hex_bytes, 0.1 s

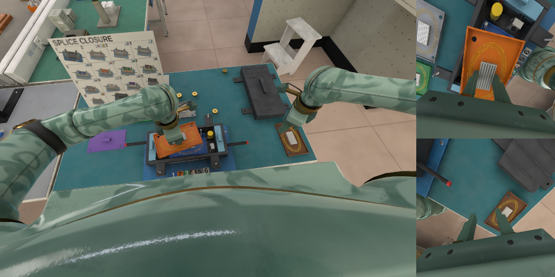R 291 469 262, 0 100 1, 56 -1 83, 42. L -118 479 214, 0 100 -1, 36 -1 -93, 31. Base. Camera 614, 0 92 40, 100 0 0

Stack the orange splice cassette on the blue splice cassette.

8008008008008008009DF800800800800800800CEA7E6878777
